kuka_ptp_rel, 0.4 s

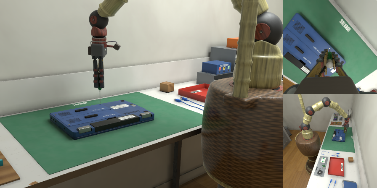R joints -26 30 29 74 0 46 -21, 623 288 133, 0 0 -100, 72 -69 0, 13. Torso joints 266. Base. Camera -498 965 448, 74 -61 -27, -63 -78 2

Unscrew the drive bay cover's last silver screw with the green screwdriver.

PTP_REL {A1 -0.03, A2 0.17, A3 -0.10, A4 -0.20, A5 -0.11, A6 0.20, A7 -49.79}
GRIP(0.0)
